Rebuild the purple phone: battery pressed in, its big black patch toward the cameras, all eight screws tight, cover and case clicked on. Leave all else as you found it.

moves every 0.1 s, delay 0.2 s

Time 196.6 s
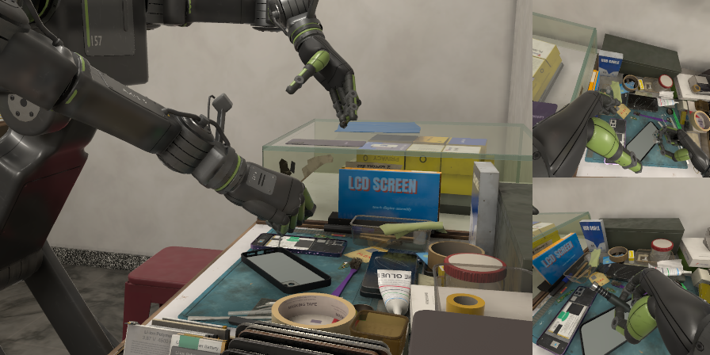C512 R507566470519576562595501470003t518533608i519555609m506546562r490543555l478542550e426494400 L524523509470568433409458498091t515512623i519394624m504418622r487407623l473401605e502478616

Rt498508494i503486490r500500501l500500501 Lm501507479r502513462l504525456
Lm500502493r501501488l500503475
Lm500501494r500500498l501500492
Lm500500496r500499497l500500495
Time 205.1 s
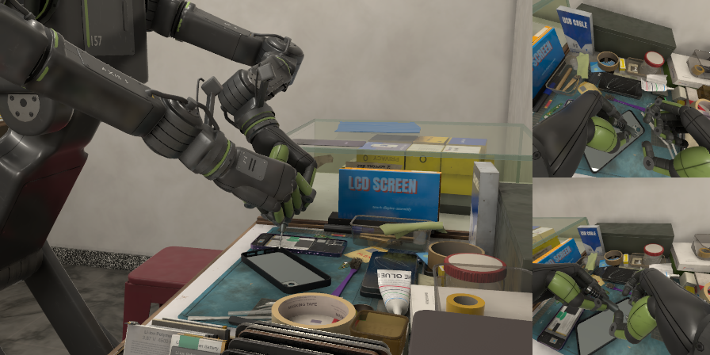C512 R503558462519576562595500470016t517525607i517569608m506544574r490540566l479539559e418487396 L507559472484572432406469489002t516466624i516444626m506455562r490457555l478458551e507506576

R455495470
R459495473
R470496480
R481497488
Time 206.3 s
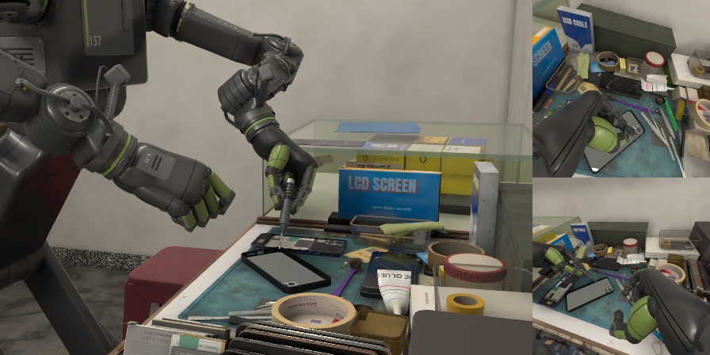C512 R476554442519577561595500470016t517525607i517569608m506544574r490540566l479539559e385477395 L507559472484572432406469489002t516466624i516444626m506455562r490457555l478458551e507506576

hold
Ll501501502
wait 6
L496497508505504497500
L490494516511508494500
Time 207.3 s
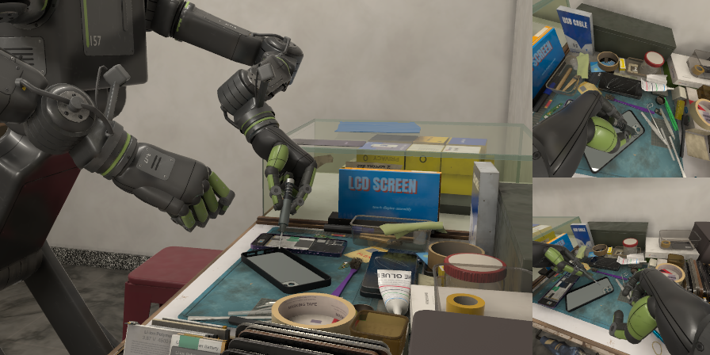C512 R476554442519577561595500470016t517525607i517569608m506544574r490540566l479539559e385477395 L507559472484572432406469489002t516466624i516444626m506455562r490456556l480462554e507506576

L483490527520514490500
L477489535528519486500
L474490539531520485500e509463484
L475493540530518486500e506467481
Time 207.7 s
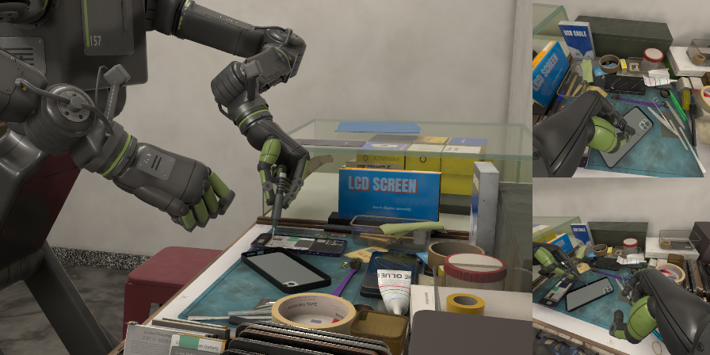C512 R476554442519577561595500470016t517525607i517569608m506544574r490540566l479539559e385477395 L502557481485586452402481498002t516466624i516444626m506455562r490456556l480462554e510496575

L483502535523508490500
L491510528514499494500
L497512519507494498500
L501510511503493499500
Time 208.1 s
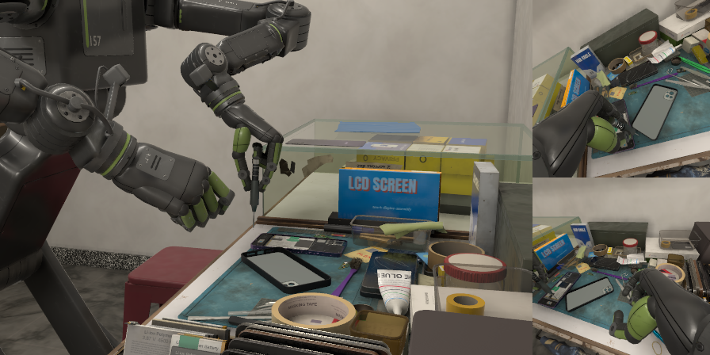C512 R476554442519577561595500470016t517525607i517569608m506544574r490540566l479539559e385477395 L495556496495599487401496513002t516466624i516444626m506455562r490456556l480462554e511488569

L501506505
L499501502500499500500
hold
hold
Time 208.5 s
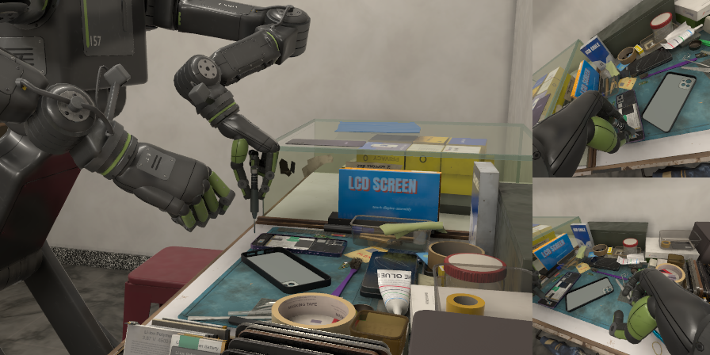C512 R476554442519577561595500470016t517525607i517569608m506544574r490540566l479539559e385477395 L495561502498600493400498505002t516466624i516444626m506455562r490456556l480462554e511491568

L500499501500492500500
L500499502499483500500
L500499502499474500500
L499499501500466500500e494505473
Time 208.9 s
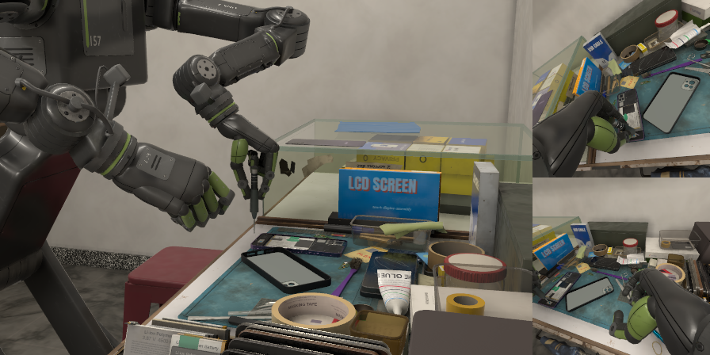C512 R476554442519577561595500470016t517525607i517569608m506544574r490540566l479539559e385477395 L495561502498600492400498493002t516466624i516444626m506455562r490456556l480462554e510493566

L499500501501456500500e494490462
L500500501501449500500e493480459
L500501501500446500500e492481465
L500501501500445499500
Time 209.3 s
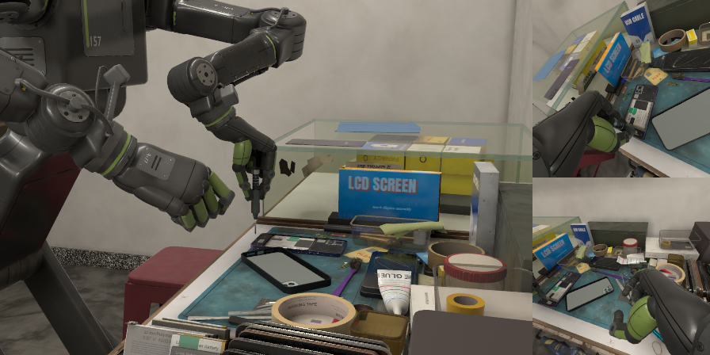C512 R476554442519577561595500470016t517525607i517569608m506544574r490540566l479539559e385478395 L495561502503600493423498436002t516466624i516444626m506455562r490456556l480462554e507491552

L500502501500452500500e492522492
L500502502500460500500
L500502502500470500500
L500501501500479500500
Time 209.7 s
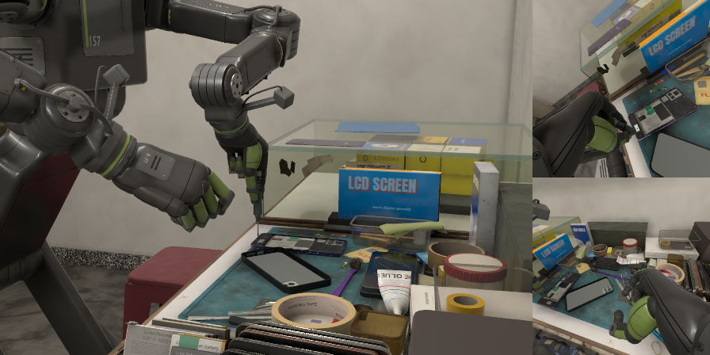C512 R476554442519577561595500470016t517525607i517569608m506544574r490540566l479539559e385477395 L495562502507600497478498403002t516466624i516444626m506455562r490456556l480462554e505493547

L499500501500489500500
hold
hold
hold
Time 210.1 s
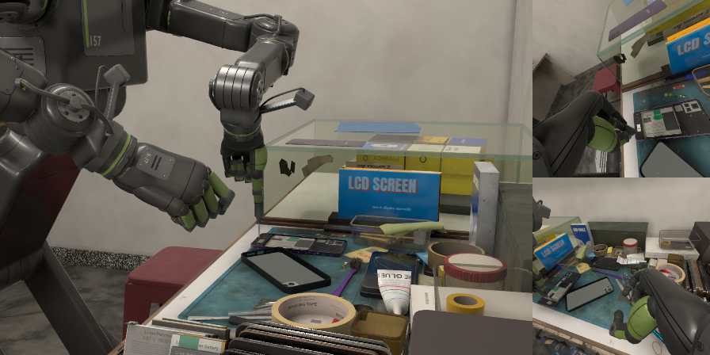C512 R476554442519577561595500470016t517525607i517569608m506544574r490540566l479539559e385477395 L495563502507600499504499400002t516466624i516444626m506455562r490456556l480462554e504497547

L500499501499494500500
L500499501499486500500
L499499501500477500500e499503500
L498499500500469500500e502492498
L498499499500461500500e505482500
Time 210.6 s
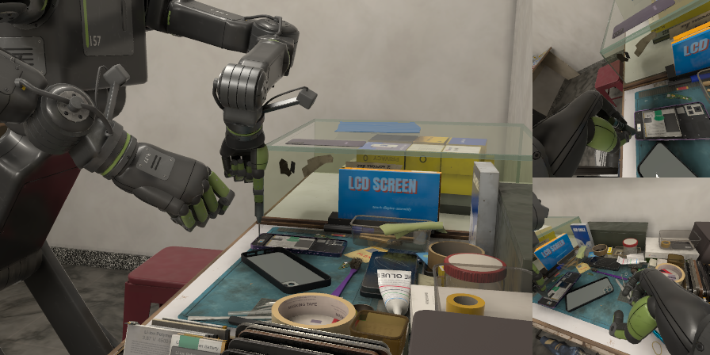C512 R476554442519577561595500470016t517525607i517569608m506544574r490540566l479539559e385477395 L496563502508600499514498401002t516466624i516444626m506455562r490456556l480462554e504498548

L499498499500455500500
L499499500499452500500
L499501501499451500500
L500501501500451500500
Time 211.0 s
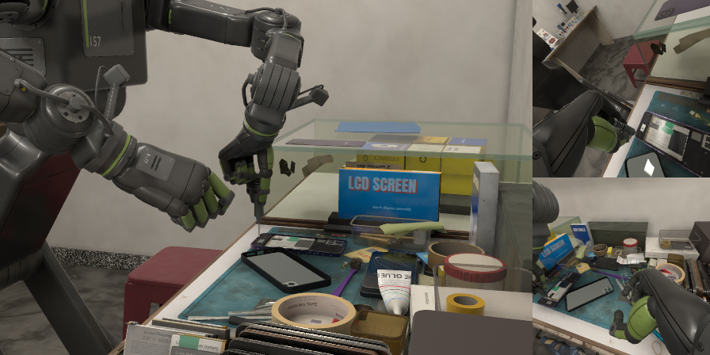C512 R476554442519577561595500470016t517525607i517569608m506544574r490540566l479539559e385478395 L495563501507600505571498430002t516466624i516444626m506455562r490456556l480462554e506495551

L500501500500453500500
L500501500500458500500
L500501500500464500500
L500500501500474500500
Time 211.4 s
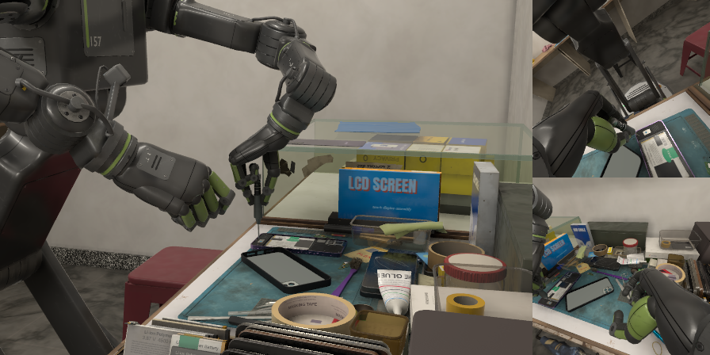C512 R476554443519577561595500470016t517525607i517569608m506544574r490540566l479539559e385478395 L495563501503600508599498485002t516466624i516444626m506455562r490456556l480462554e508498561

L499500501499482500500
L499500501499490500500
hold
hold
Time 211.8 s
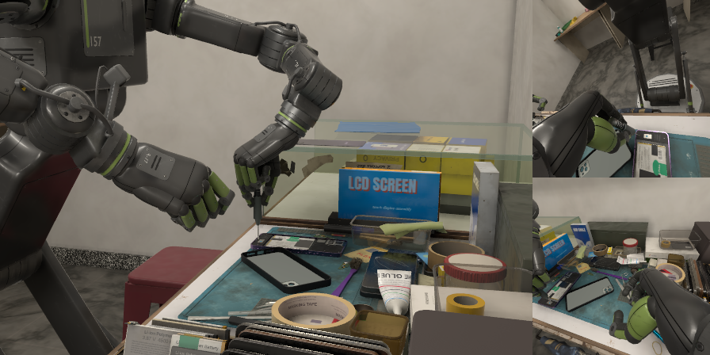C512 R476554442519577561595500470016t517525607i517569608m506544574r490540566l479539559e385478395 L495564501499600508596498529002t516466624i516444626m506455562r490456556l480462554e509500573

hold
L499501500
L499503500
L499503500
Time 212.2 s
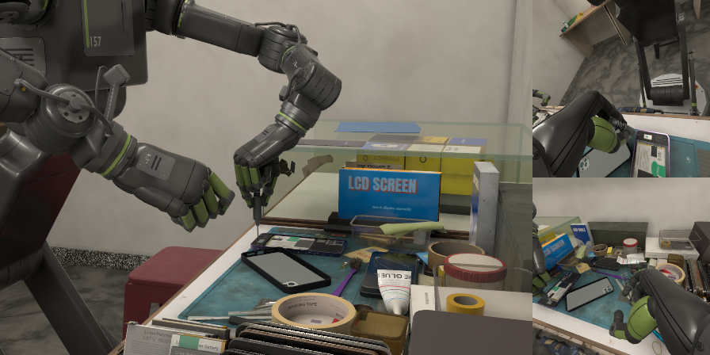C512 R476554442519577561595500470016t517525607i517569608m506544574r490540566l479539559e385478395 L495564501499600508595499530002t516466624i516444626m506455562r490456556l480462554e509500573

L499502501
L499501501
L499501501
hold
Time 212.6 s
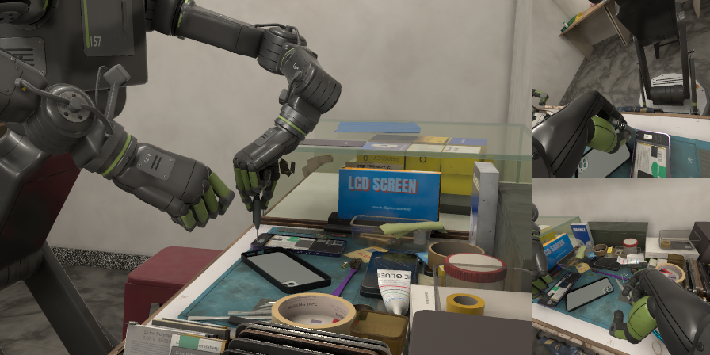C512 R476554442519577561595500470016t517525607i517569608m506544574r490540566l479539559e385478395 L495566500499600508595499530002t516466624i516444626m506455562r490456556l480462554e508501572

L500502502
L500502502
hold
hold
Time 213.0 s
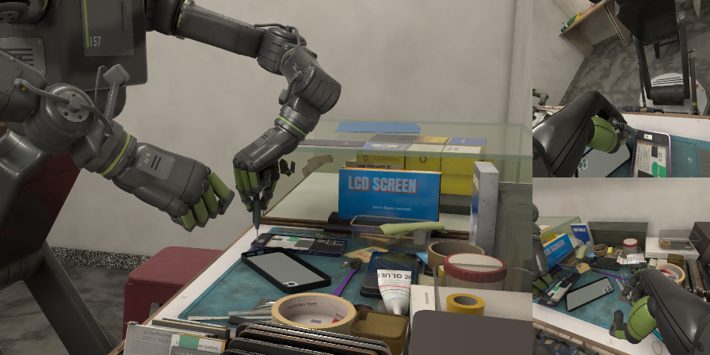C512 R476554442519577561595500470016t517525607i517569608m506544574r490540566l479539559e385478395 L495566500499600508595499530002t516466624i516444626m506455562r490456556l480462554e508501572

L499502502500507500500
L499501503500514500500
L499501502500519499500
L499501502500521499500
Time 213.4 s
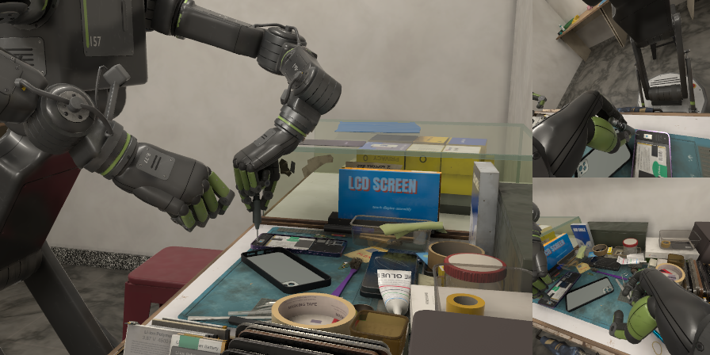C512 R476554442519577561595500470016t517525607i517569608m506544574r490540566l479539559e385478395 L495566501500600508598499521002t516466624i516444626m506455562r490456556l480462554e508501570

L498501502501520500500
L499501502501517500500
L499501502500510500500
hold
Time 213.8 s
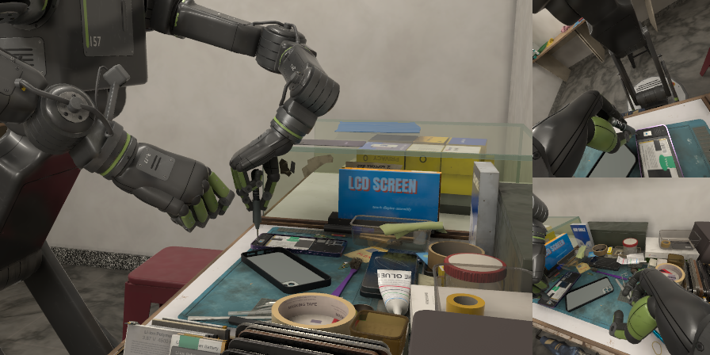C512 R476554442519577561595500470016t517525607i517569608m506544574r490540566l479539559e385478395 L494566501503600508600498493002t517466624i516444626m506455562r490456556l480462554e508500563

hold
hold
hold
hold
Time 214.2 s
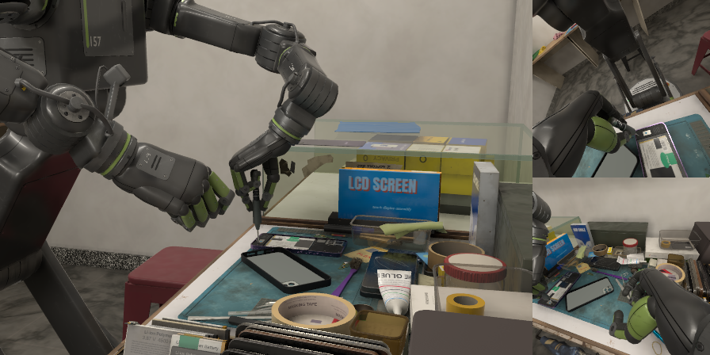C512 R476554442519577561595500470016t517525607i517569608m506544574r490540566l479539559e385478395 L494566501503600508599498490002t517466624i516444626m506455562r490456556l480462554e507500562

hold
hold
hold
hold
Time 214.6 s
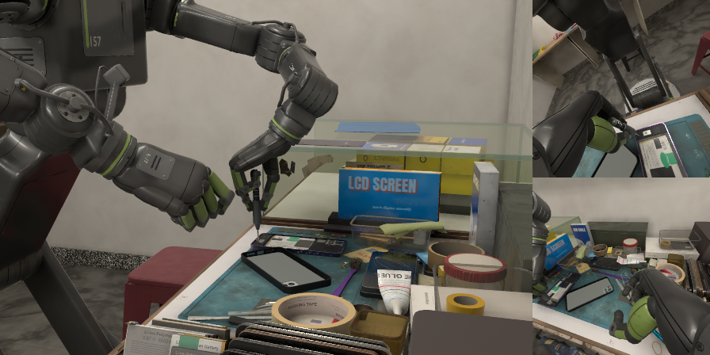C512 R476554442519577561595500470016t517525607i517569608m506544574r490540566l479539559e385478395 L495566501503600508599498490002t517466624i516444626m506455562r490456556l480462554e507500562

hold
hold
hold
hold
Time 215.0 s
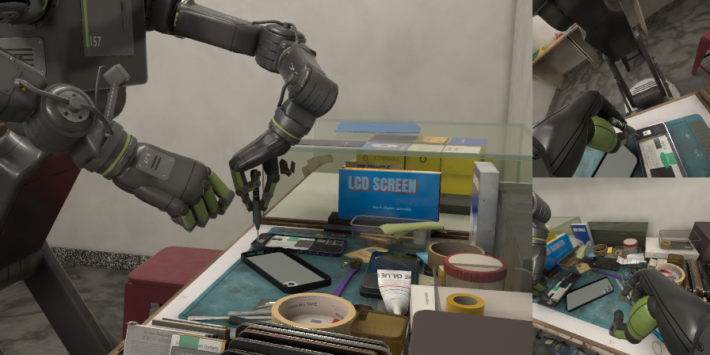C512 R476554442519577561595500470016t517525607i517569608m506544574r490540566l479539559e385478395 L495566501503600508599498490002t517466624i516444626m506455562r490456556l480462554e507500562

L499498501
L499496501
L500494501
L500492501
